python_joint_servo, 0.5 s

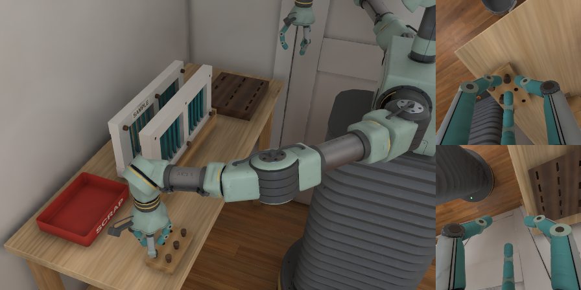R joints 121 55 -96 117 -108 123 -109, 394 -269 268, 0 0 -100, 64 -77 0, 62, tips 0 -39 147, 33 19 146, -34 20 147. L joints 91 55 -106 51 128 -93 -156, 551 550 38, 1 0 -100, 100 1 1, 26, tips 0 21 147, 18 -11 147, -18 -10 147. Torso joints 344. Base. Camera 181 1078 847, 28 -74 -61, -93 -37 2
right.servo_j([2.114, 0.967, -1.676, 2.045, -1.885, 2.148, -1.909])
right.gripper.move(0.062)
right.move_thumb(0.000, -0.039, 0.147)
right.move_index(0.033, 0.019, 0.146)
right.move_middle(-0.034, 0.020, 0.147)
left.servo_j([1.585, 0.956, -1.846, 0.895, 2.230, -1.625, -2.729])
left.gripper.move(0.026)
left.move_thumb(0.000, 0.021, 0.147)
left.move_index(0.018, -0.011, 0.147)
left.move_middle(-0.018, -0.010, 0.147)
torso.move(0.344)
base.move(0.000, 0.000, 0.000)

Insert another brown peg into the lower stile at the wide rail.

right.move_index(0.033, 0.020, 0.146)
left.servo_j([1.540, 0.954, -1.837, 0.892, 2.208, -1.577, -2.750])
left.gripper.move(0.024)
left.move_thumb(0.000, 0.019, 0.147)
left.move_index(0.016, -0.010, 0.147)
left.move_middle(-0.016, -0.009, 0.147)
